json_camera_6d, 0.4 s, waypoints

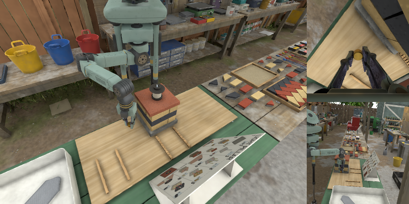R -131 117 780, -1 72 70, 97 17 -15, 24. Base. Camera 715, 1 -71 -70
{"arm": {"position": [-0.131, 0.117, 0.780], "rotation": [0.226, -0.678, 0.700, 0.974, 0.167, -0.152], "gripper": 0.024}, "base": [0.000, 0.000, 0.000]}

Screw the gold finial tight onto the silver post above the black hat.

{"arm": {"position": [-0.103, -0.004, 0.681], "rotation": [-0.234, -0.688, 0.687, 0.972, -0.155, 0.176], "gripper": 0.000}, "base": [0.000, 0.000, 0.000]}
